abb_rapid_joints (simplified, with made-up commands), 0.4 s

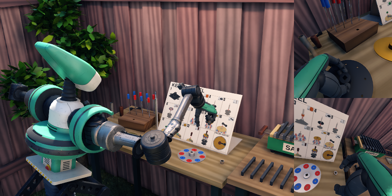R joints 105 84 -73 107 -100 73 -139, 541 -393 241, 4 16 -99, 97 -25 0, 41, tips 15 19 124, 23 75 126, 6 75 125, -10 40 66, -22 40 59. L joints 94 102 -105 124 82 -27 29, 434 325 22, 0 -39 -92, -100 0 0, 24, tips 15 -27 124, 24 -66 126, 6 -66 125, -10 -40 59, -21 -40 53. Torso joints 168. Base. Camera -529 -1230 888, 61 70 -36, 74 -67 -5
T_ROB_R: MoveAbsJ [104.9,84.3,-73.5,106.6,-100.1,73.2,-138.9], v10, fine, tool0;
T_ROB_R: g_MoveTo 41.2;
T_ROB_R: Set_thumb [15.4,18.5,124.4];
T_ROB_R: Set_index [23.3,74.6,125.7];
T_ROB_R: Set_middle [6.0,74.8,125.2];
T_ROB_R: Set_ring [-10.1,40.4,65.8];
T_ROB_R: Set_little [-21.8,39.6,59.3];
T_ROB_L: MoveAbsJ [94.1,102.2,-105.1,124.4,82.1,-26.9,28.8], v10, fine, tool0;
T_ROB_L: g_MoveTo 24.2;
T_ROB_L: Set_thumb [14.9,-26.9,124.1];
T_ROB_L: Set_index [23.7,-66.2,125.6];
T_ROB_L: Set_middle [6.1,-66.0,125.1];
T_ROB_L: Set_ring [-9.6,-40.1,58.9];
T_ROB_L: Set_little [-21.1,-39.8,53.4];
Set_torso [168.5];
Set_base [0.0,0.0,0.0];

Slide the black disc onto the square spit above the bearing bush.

T_ROB_R: MoveAbsJ [104.9,84.3,-73.5,106.6,-100.1,73.2,-139.0], v10, fine, tool0;
T_ROB_R: g_MoveTo 41.0;
T_ROB_R: Set_thumb [15.5,18.6,124.4];
T_ROB_R: Set_index [23.3,74.8,125.7];
T_ROB_R: Set_middle [5.9,74.1,125.2];
T_ROB_R: Set_ring [-10.1,40.3,65.2];
T_ROB_R: Set_little [-21.6,39.6,59.4];
T_ROB_L: MoveAbsJ [97.1,101.1,-97.1,129.3,82.4,-36.2,35.2], v200, fine, tool0;
T_ROB_L: g_MoveTo 9.4;
T_ROB_L: Set_thumb [17.9,-49.7,117.1];
T_ROB_L: Set_index [22.6,-53.1,121.6];
T_ROB_L: Set_middle [6.1,-54.9,121.1];
T_ROB_L: Set_ring [-10.6,-41.9,56.3];
T_ROB_L: Set_little [-21.3,-41.0,50.9];
Set_base [0.0,-0.1,0.0];
